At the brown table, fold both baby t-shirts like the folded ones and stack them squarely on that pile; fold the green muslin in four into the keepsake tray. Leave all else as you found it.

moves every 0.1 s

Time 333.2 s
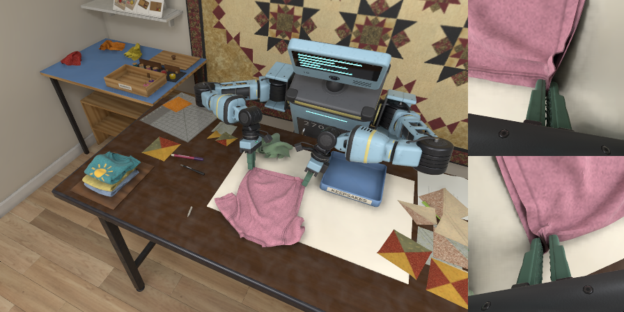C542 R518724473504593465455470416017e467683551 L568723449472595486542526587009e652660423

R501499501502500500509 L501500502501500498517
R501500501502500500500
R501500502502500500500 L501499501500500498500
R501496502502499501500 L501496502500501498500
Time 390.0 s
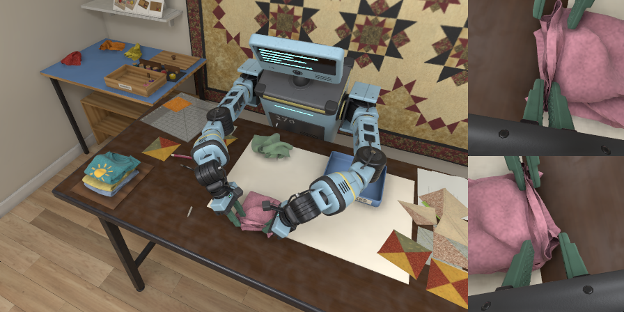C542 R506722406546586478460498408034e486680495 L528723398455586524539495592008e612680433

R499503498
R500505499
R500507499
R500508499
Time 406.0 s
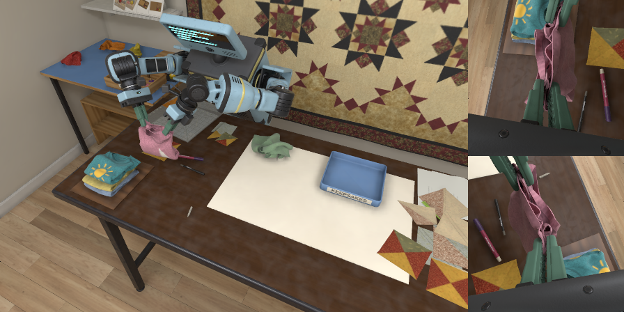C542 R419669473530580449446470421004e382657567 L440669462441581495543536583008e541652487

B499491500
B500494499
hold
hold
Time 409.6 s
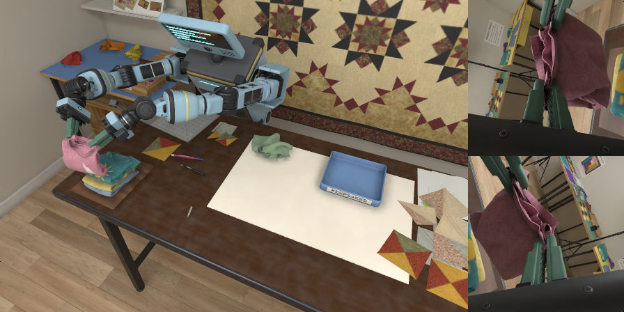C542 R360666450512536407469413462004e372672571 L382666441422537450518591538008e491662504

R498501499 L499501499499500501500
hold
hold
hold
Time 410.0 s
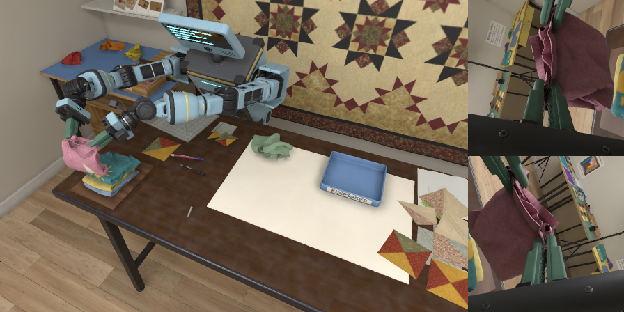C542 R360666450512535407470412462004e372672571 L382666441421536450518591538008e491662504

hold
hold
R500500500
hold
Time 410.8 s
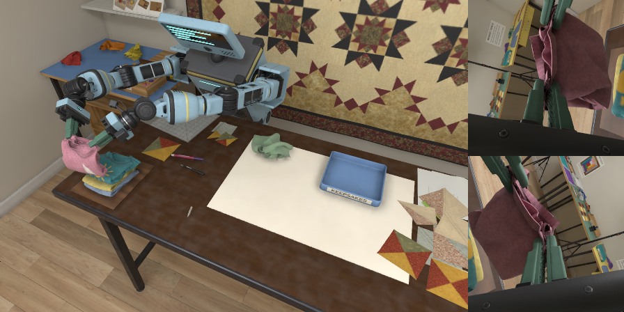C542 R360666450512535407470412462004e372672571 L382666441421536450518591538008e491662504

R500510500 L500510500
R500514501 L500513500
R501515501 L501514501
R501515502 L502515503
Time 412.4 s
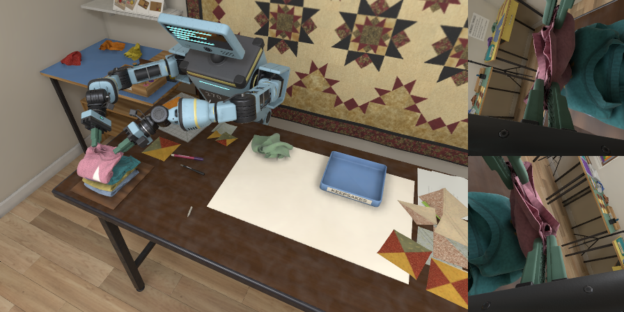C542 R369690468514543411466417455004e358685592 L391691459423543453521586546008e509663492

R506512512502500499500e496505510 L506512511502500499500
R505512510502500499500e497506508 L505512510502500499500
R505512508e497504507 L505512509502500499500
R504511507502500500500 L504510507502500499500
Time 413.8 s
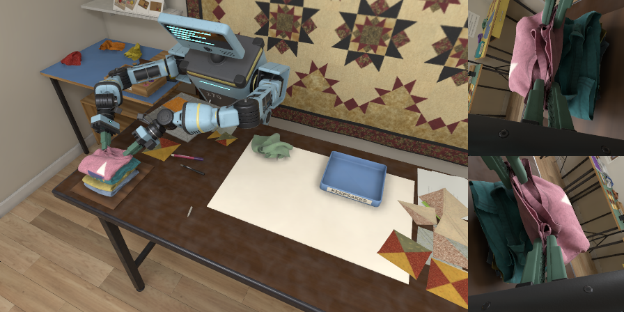C542 R373701476515546412464420452004e355689599 L395702467424547455523584549008e513667490

R502508504 L502507504
R501506503 L501505503
L501503501
hold
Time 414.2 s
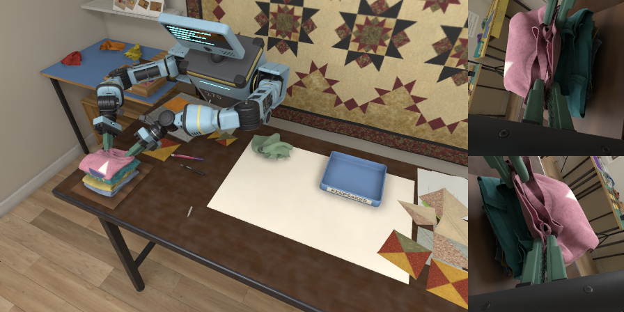C542 R374704477515546412464420452005e355690601 L395704468424547455523584549008e513669489

hold
hold
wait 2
R500499500500500500510 L500498500500500500506
R500497501500500500520 L500497501500500500516
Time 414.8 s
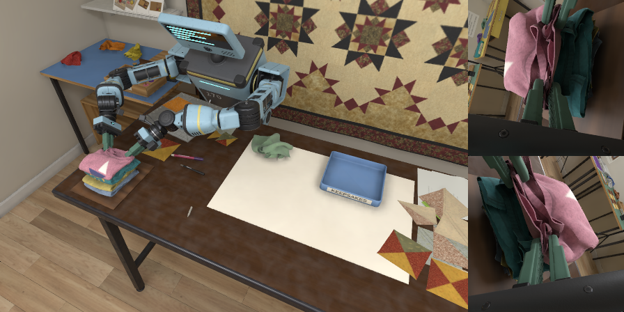C542 R374704477515546413464420452016e355690601 L395704468424547455523584549016e513669489

R501496502 L501496502
R502495503500500500503 L502496504500500500503
R503496506 L504496506
R505497509 L505497509e503493500
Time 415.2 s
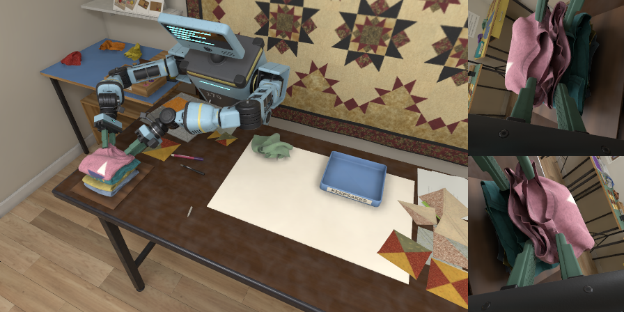C542 R375702480515546413464420452026e354690602 L397702470424547455523584549026e514668489

R507497512 L507496512
R508496515 L508495515
R509495518501500500500 L509494517501500500500
R510491519502500499500 L511490519502500499500
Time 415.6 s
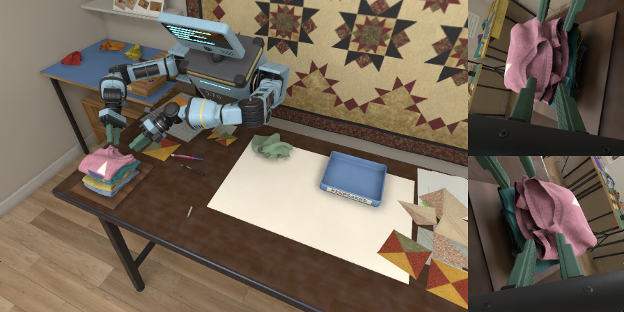C542 R378700487515547413464420451026e352689607 L400700477424547455523584550026e516665489

R509485519504500498500 L513486517504500498500
R507481518506500498500 L513482514506500497500
R506479514506499497500 L512479509506500496500
R505478509507499496500 L510478505506500496500
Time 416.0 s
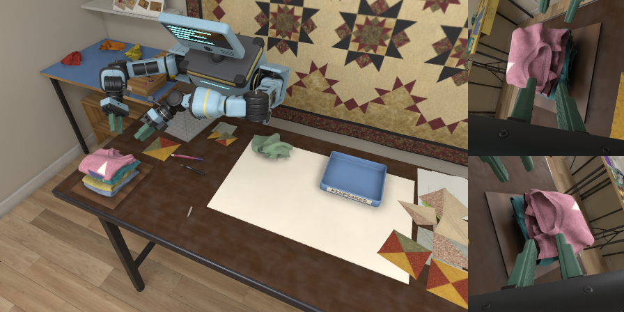C542 R381691494517553417461426445026e351684610 L405691482426554459526578557026e520658489

R502477505507500497500 L508477501507500496500e508481504
R502475503507500497500 L508476499507500496500e507481505
R502473502507500497500e503481489 L508474498507501497500
R501474501506500497500e504481487 L507475498506501497500
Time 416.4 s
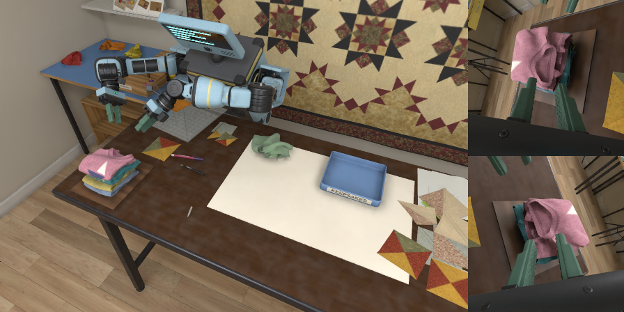C542 R382680495519561423458434437026e352677606 L409680482429561466530570565026e524651491

R501484500504500498500e503489491 L504483498504500498500
R500495500e501495498
Re500498501
hold
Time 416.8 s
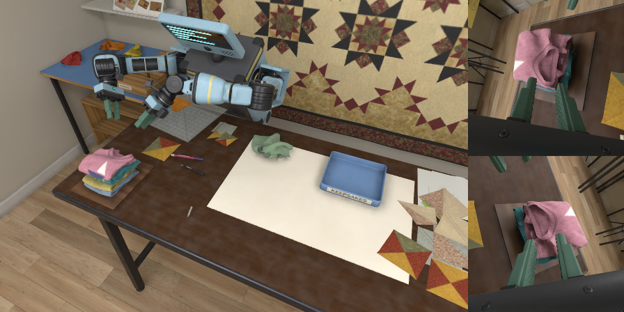C542 R382677495520562425457436436026e353674605 L409677482429563467530568566026e524649492

hold
L501500500
hold
R499500500
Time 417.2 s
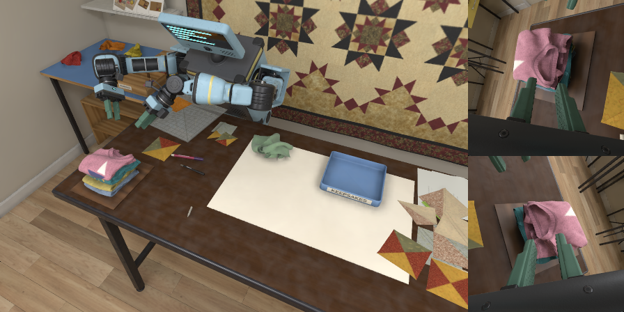C542 R382677495520562425457436436026e353674605 L410677482429563467530568566026e524649492

hold
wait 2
B500501500
B499503500
B497507500
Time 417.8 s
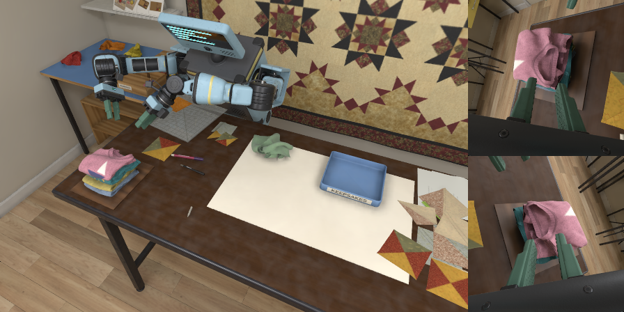C542 R382677495520562425457436436026e354674604 L410677482430563467530568566026e525649491

R501500499 B495511501
B493514501
B492517501
B491521501
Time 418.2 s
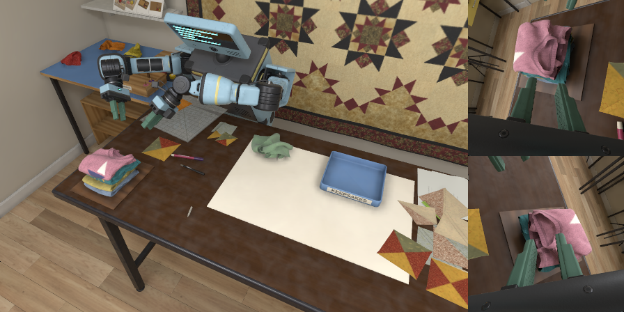C542 R389677494521562425458436436026e360674603 L417677481430563467530568566026e532649491

L500500500 B489524502
B488527502
B487529502
B486531502
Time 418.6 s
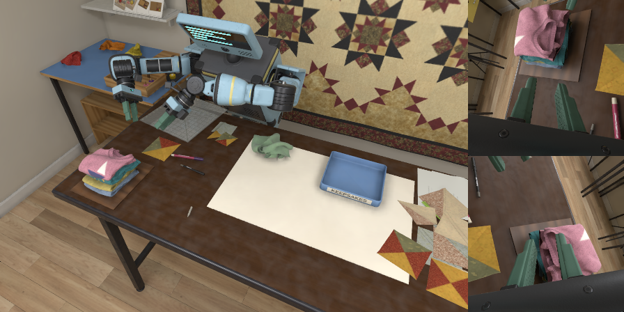C542 R402677492521562425458436435026e373674602 L430677480430563467530568566026e545649490

B485532502
B484534502
B484536503
B483538503
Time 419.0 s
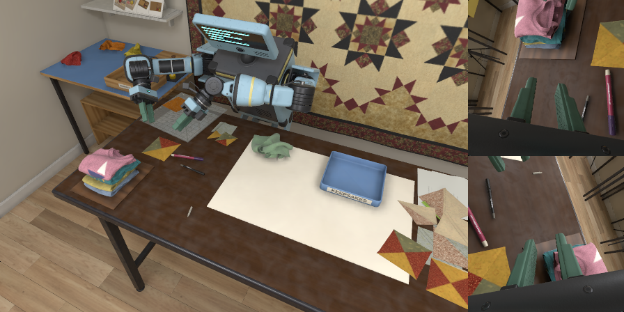C542 R420677490522562425458436435026e390674599 L448677478430563466529569567026e562649489

B483538502
B483538502
B483538503
B483537503
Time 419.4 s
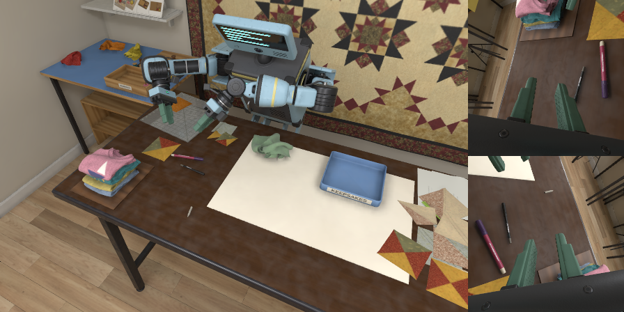C542 R439677488522562425459436435026e409674597 L468677476430563466529568567026e582649488

B483536502
B484535502
B485534502
B485533502
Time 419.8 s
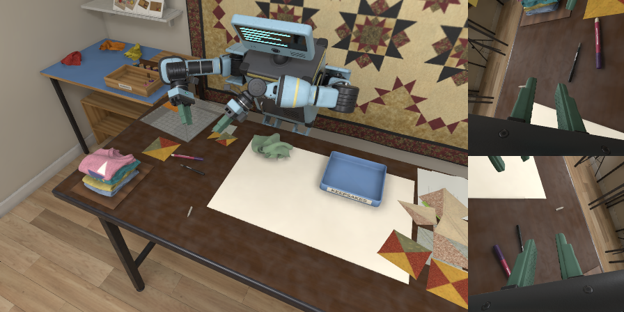C542 R457677486523562425459436435026e426674595 L486677474430563465528569567026e600649487

B486530502
R500500501 B487528502
B489526502
B490523502
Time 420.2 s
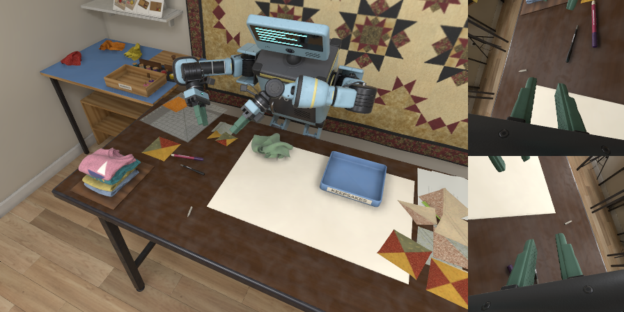C542 R472677485523562425460436434026e440674593 L501677473431563465528569567026e615649487

B491519501
B493516501
B495513501
B496509501
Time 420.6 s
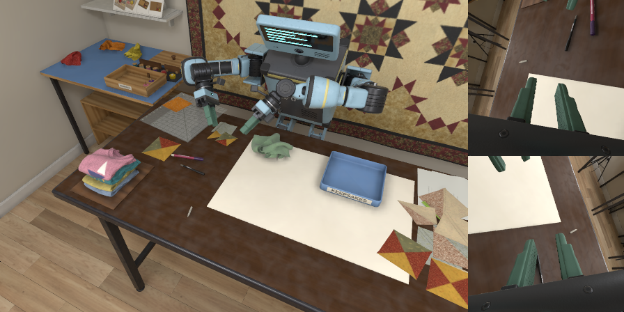C542 R481677484523562425460436434026e448674592 L509677472431563464528569567026e623649486

B497505500
hold
hold
hold
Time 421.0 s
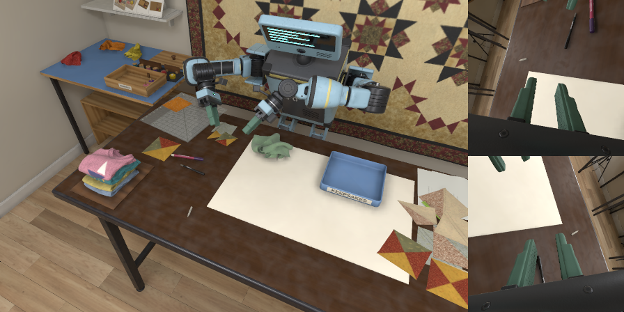C542 R482677484523562425460436434026e450674592 L511677472431563464528569567026e625649486

hold
hold
hold
hold
hold
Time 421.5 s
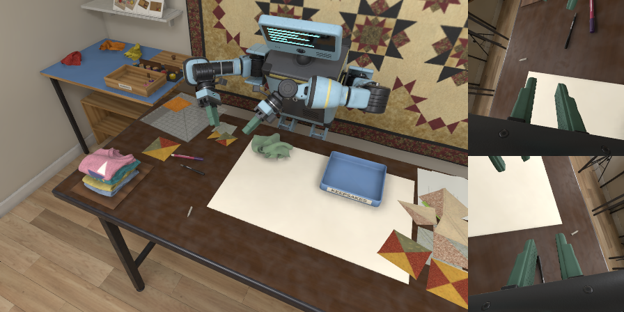C542 R482677484523562425460436434026e450674592 L511677472431563464528569567026e625649486

R503500505503502499500 L505500500502500499500
R507501510506504497500 L511500500504499498500
R510501512507505496500 L515500500505498497500
R511501513509506496500 L516501500506498496500
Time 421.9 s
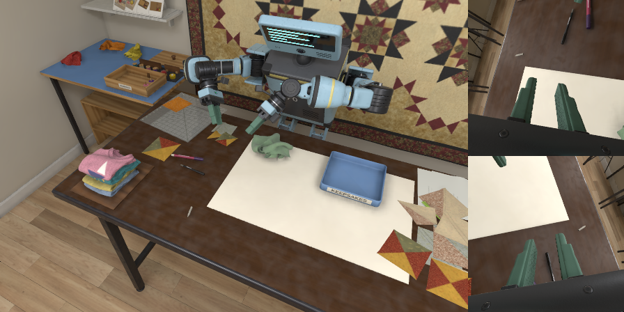C542 R485678488522567429454443432026e450673593 L515677472433566467528564571026e628649486

R511501514510507495500 L517502500507498496500
R513503516510508495503 L518502501507498496503
R514504517510509495500 L520502502507498495500
R515503517511509495500 L520503502508498494500
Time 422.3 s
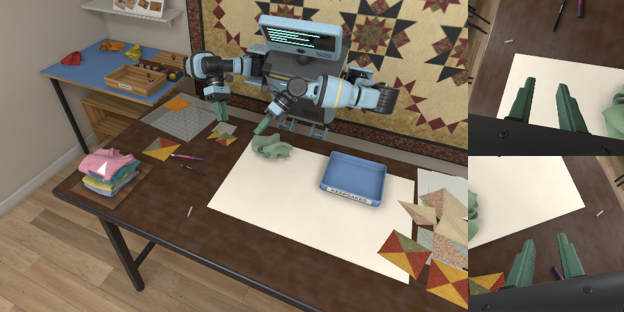C542 R490679495519576437442457431029e450669592 L523678473438574472529554579029e632649485

R515504518511510495500 L520504503508498494500
R516505518511511494500 L521505503508498494500
R516506518512512494500 L521505504508497494500
R516505518512513495500 L521505504508497494500
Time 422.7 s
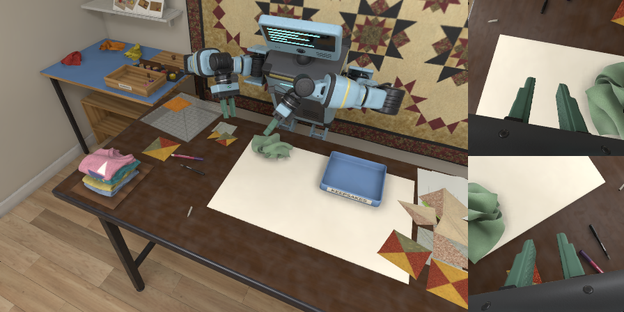C542 R497681503516584448428474436029e451666591 L532680475446582480530541586029e637650485

R517506518511513495500e503490497 L520505506507497494500
R517507518511513495503 L519506506507497493503
R516507518510514495500 L518507507507497493500
R516508518510514495500 L518508507507497493500
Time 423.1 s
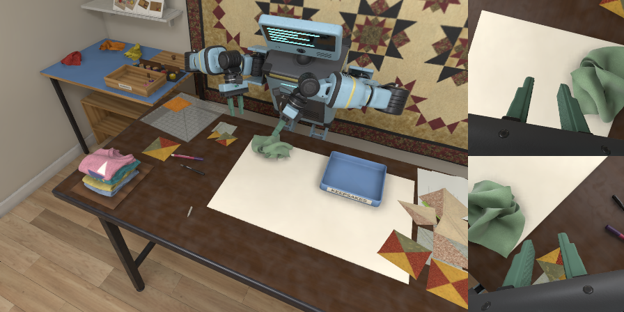C542 R504684511513591460414490449032e453662589 L540683478454588487530528591032e641650485

R516510517510514496500 L518509508507497493500e507498501
R515510515509514497500 L517509508506497494500
R509505510506509498500 L510506505504499496500
L503502502
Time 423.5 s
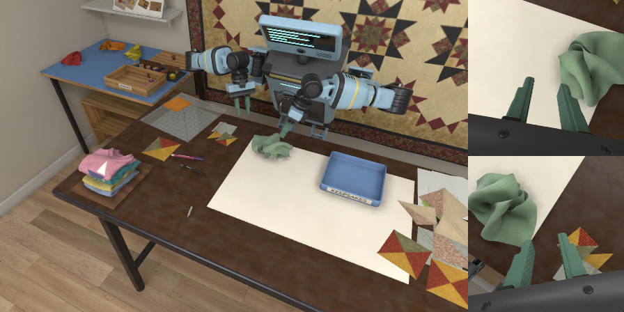C542 R510687517511595469406499466032e454661587 L547686481462592494528518594032e643649485

R500500500
hold
hold
hold
R507505506503506499500 L507505504502498497500
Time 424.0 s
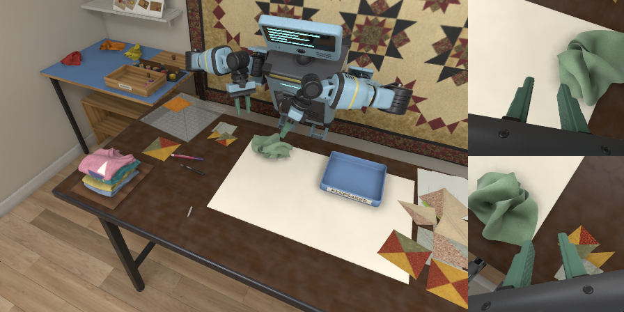C542 R510687517511595470406500466032e454661587 L547686481462592494528517594032e643649485

R513510512507512498500 L514510508505497495500
R515512514508514497500 L516512509505497494500
R515511514507514497500 L515512509505498494500
R513511513507514498500e504494495 L513512510505498494500
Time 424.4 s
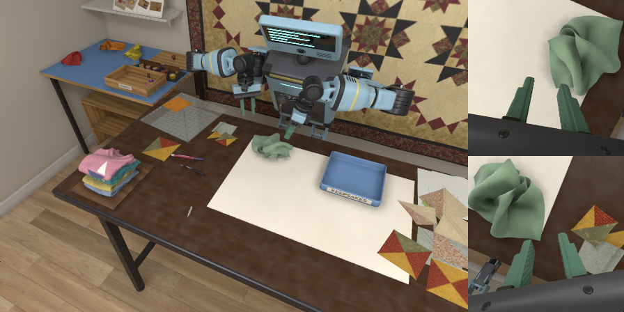C542 R516692523509597478401506485032e456660584 L553691485470595500526508596032e645651484

R513511511507513499500 L512512509504498494500
R512510510506511499500 L511511508504498495500
R511510509505510499500 L510510508504498495503
R509509508504509499500 L508508508503499496500
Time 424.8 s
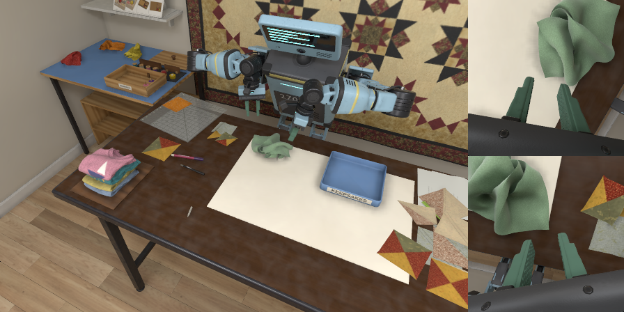C542 R521697528507599486400508504032e457658582 L558696489477597506523500597035e646652484

R507507507503508499500 L506508507502499497500
R504504504502505499500 L504505504501499498500
hold
hold
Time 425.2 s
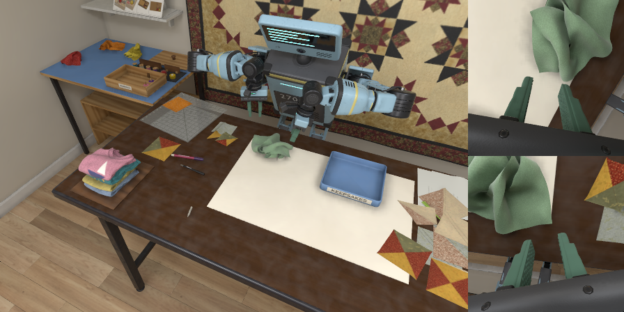C542 R523699530507599488401509512032e458658581 L560698491480598507521497598035e647652484

R500500500
hold
hold
L499500500
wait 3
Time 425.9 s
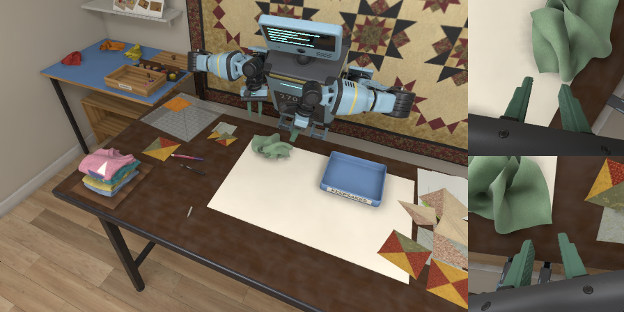C542 R523699530507599488401509512032e458658581 L559698491480598507521497598035e646652484

R501504499501504500500 L499501500501496498497
R501508498502507500497 L499503499501492497496
R501511498503509501500 L499505499501488496500
R502513498503510501500 L499507500501486496500
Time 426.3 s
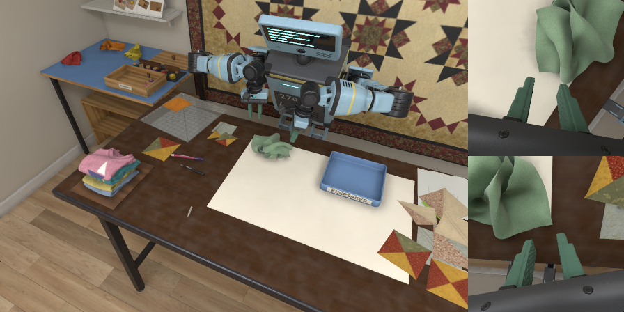C542 R523702529506599491403508521029e459659579 L559700491483598507510495599031e644652484

R502515498504510501500 L498510501501485495500e492495502
R501516497504510501500 L498513500500484495500e490493503
R501518497503509501500 L498515500500483495497e490498501
R501519498502508501500 L497517501500482494500e487501500
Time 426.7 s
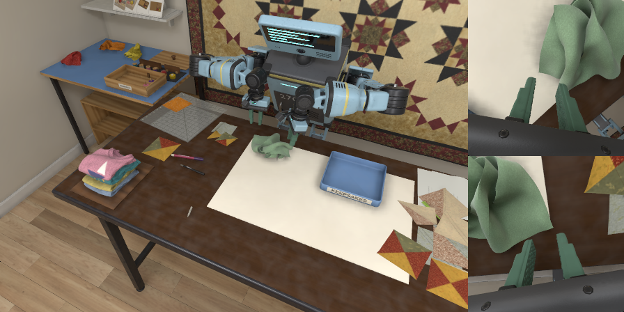C542 R524709528503600495407505536029e460661575 L558705491489599504485494599028e640650484

R501519499502508501500 L497519500500482494500e487499501
R500519499502507501500 L498520500500483495500
R500518499502505501500 L498521501499485496500
R501517498502504501500 L498523501499486496500
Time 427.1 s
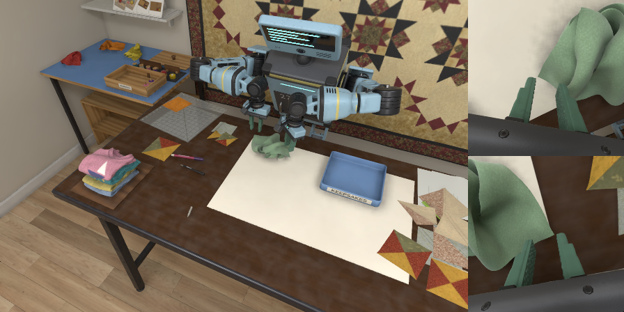C542 R525717528501600498411502545029e461664573 L557714491496600503460496591028e635650485

R501516499501503501500 L498522501499487497500
R500513499501503501500 L498518500499490498500
R500507500e501498499 L499511500500495499500
Re501496500
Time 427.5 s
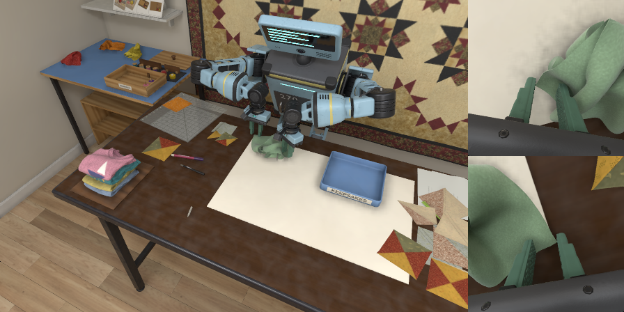C542 R525723528500600500413500549029e462666571 L556722491500600502446498584028e631653484

hold
hold
R500503500 L500504500
R500507501 L501507499
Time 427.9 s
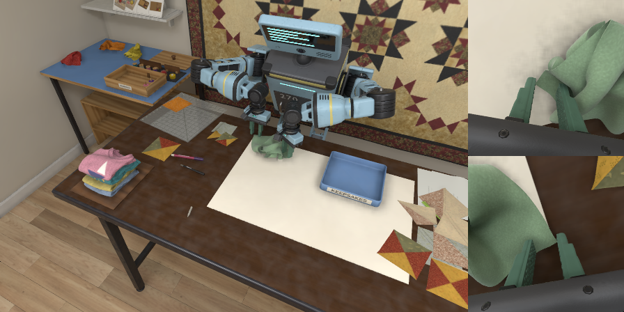C542 R525723528500600500413500549029e462666571 L556722491500600502446498584028e631653484

R500508502 L501508499
R500507501 L500507499
R500505500 L500504500
L500501500500500500497
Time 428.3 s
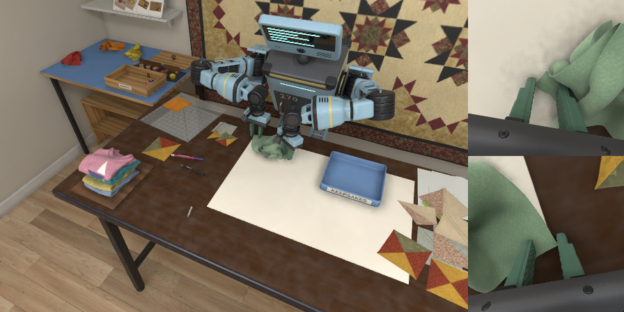C542 R525726528500600500413500549029e461667571 L557725491500600502446498584028e631654483

L500502500500500499496
hold
L500502500500500500503
hold
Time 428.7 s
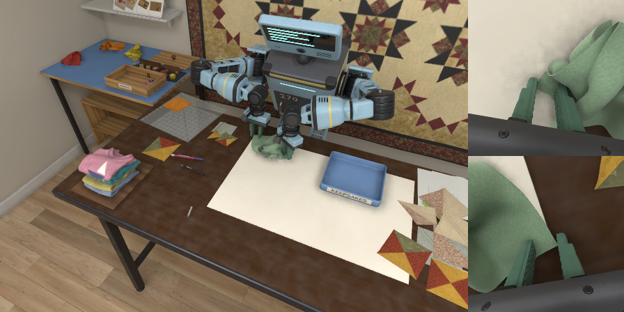C542 R525726528500600500413500549029e461667571 L557725491500600502446499584027e631654483

hold
hold
R500502500500500500496 L500502500500500500497
L500502499
hold
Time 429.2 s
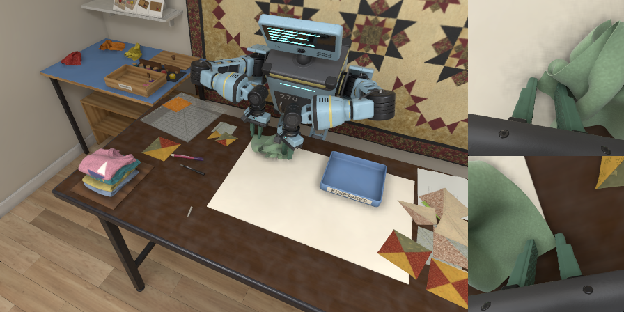C542 R525726528500600500413500549025e461667572 L557725491499600502446498584024e631654483

hold
R500502500501500501497 L500502499500500499497
hold
L501502499
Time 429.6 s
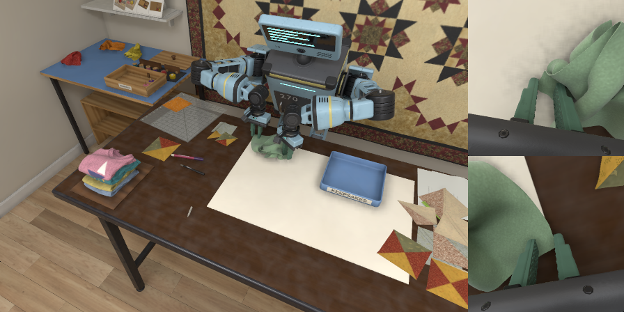C542 R525726528500600500413500549022e462667571 L557725491500600502446498584021e631654483

R500502500500500500497 L501502499500500500497
hold
hold
R500502500500500500497 L500502499500500499497
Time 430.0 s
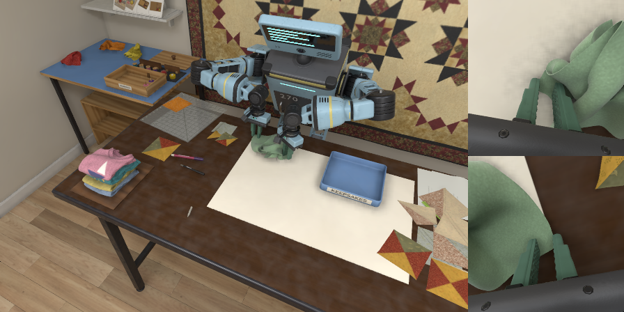C542 R525726528500600500413500549016e461667571 L557725491500600502446498584016e632654483

hold
R500502500 L501502499
R500502500501500500497 L501502499499500500497
R501502500
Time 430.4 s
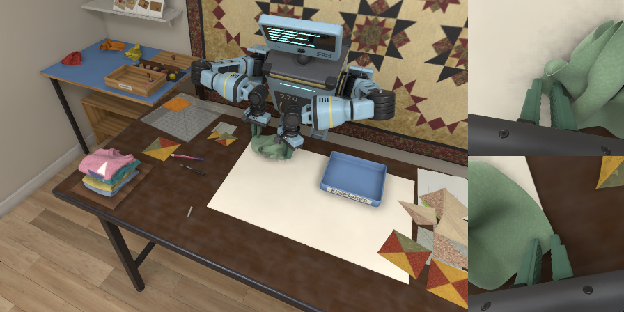C542 R525726528500600500413500549014e461667571 L557725491500600501447499585013e631654483

R501502500500500500493 L501502499500499500494
R501502499500500500493 L501503498500499500494
R502502499 L501503497500500499495
R501502499501500500495
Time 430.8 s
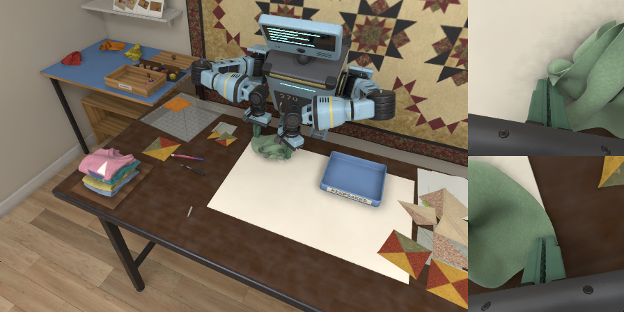C542 R526726528500600500413500549000e462667571 L557725490500600501446499584002e632654483

L501503499
R500502500500500500500
hold
hold
R501499500
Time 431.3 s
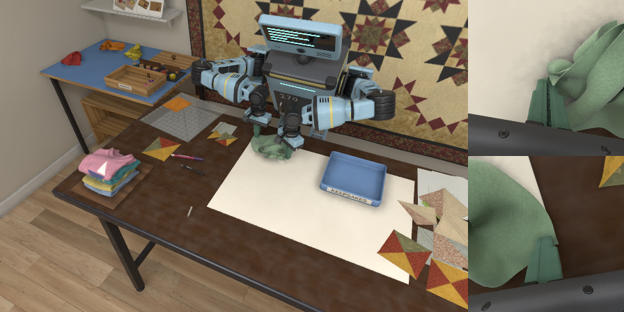C542 R526726528500600500413500549000e462667570 L557725490500600501446499584002e632654483

R502496499500500500520
R505494497
R508494496500500500533
R506498497
